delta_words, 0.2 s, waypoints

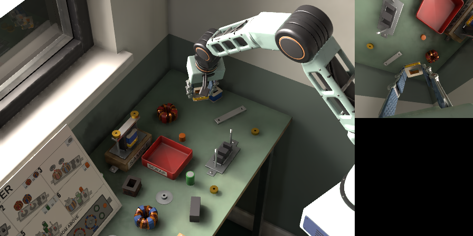R 40 1203 1260, -8 93 37, -98 0 -20, 49. Camera 2120, -2 72 69, 100 3 0

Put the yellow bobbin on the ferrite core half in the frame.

R right 23 up 4 near 54 cw 15 tipright 1 close 10
